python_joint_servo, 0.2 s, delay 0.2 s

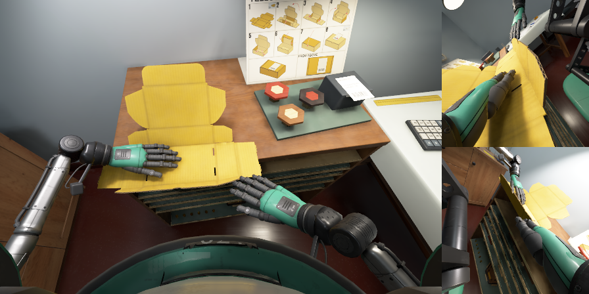R joints -47 34 -7 142 37 -44 -30, 215 -111 832, 10 13 -99, 63 76 17, 30, tips 55 104 74, 27 143 97, 5 153 102, -18 145 97, -40 123 85. L joints -5 29 3 96 82 -82 -88, 357 226 790, 7 -26 -96, -12 96 -27, 30, tips 55 -104 74, 27 -143 97, 4 -154 101, -18 -144 98, -40 -123 85. Torso joints 316. Base. Head 0 54. Camera 93 -1 1358, 54 0 -84, 0 -100 0
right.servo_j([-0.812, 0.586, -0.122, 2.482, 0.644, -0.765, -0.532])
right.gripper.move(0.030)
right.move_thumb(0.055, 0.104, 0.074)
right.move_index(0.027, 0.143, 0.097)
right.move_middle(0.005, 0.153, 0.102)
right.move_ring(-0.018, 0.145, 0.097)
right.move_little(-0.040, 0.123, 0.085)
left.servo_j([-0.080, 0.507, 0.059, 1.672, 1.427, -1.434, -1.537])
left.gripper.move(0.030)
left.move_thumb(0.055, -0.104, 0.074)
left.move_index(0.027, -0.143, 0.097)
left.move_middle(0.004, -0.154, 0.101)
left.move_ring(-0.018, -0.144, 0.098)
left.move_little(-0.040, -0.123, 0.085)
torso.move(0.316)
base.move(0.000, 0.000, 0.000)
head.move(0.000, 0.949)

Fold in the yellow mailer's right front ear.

right.servo_j([-0.513, 0.637, -0.192, 2.381, 0.778, -0.925, -0.544])
right.move_middle(0.004, 0.154, 0.102)
right.move_little(-0.040, 0.123, 0.084)
left.servo_j([-0.070, 0.522, 0.014, 1.672, 1.336, -1.415, -1.486])
left.gripper.move(0.015)
left.move_index(0.027, -0.130, 0.109)
left.move_middle(0.003, -0.133, 0.120)
left.move_ring(-0.017, -0.135, 0.107)
left.move_little(-0.040, -0.123, 0.084)
